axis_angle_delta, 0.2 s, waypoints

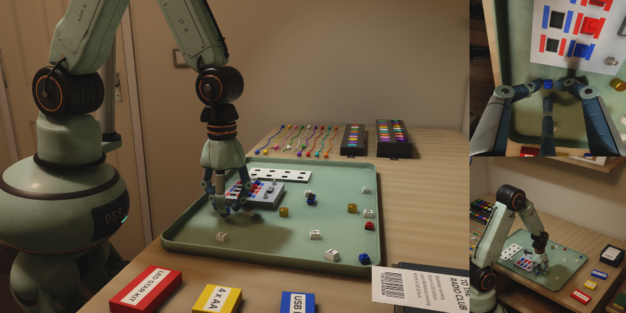R 364 -39 25, 0 0 -100, 94 -34 0, 27, tips 0 -21 147, 18 11 147, -19 11 146. Base. Camera 644 -768 352, -32 91 -27, 95 32 -4

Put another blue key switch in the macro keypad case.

position: 0.0 0.0 -0.6; rotation: -0.04 -0.79 -0.61 0.2; gripper: 2.6; index: 0.1 0.0 0.0; middle: 0.0 0.0 0.0
base: 0.0 0.0 0.0
